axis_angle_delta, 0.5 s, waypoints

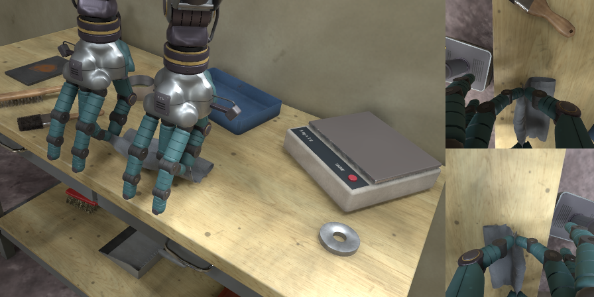R 708 71 66, -2 -1 -100, -95 -30 2, 0, tips 0 -28 230, 37 124 232, 0 0 231, -37 124 232. L 643 276 67, -2 0 -100, 95 31 -2, 0, tips 0 26 230, 37 -124 232, 0 -1 231, -37 -124 232. Camera 271 -470 604, 59 57 -57, 74 -67 10

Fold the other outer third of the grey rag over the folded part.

right position: 5.9 1.9 -0.8; rotation: 0.27 -0.95 0.16 0.9; thumb: 0.0 1.8 -0.7; index: 0.0 0.0 0.0; middle: 0.0 -2.6 -1.5; ring: 0.0 0.1 0.0
left position: 5.6 1.8 -0.9; rotation: 0.94 -0.34 -0.09 0.5; thumb: 0.0 -1.8 -0.7; index: 0.0 0.0 0.0; middle: 0.0 2.7 -1.5; ring: 0.0 0.0 0.0
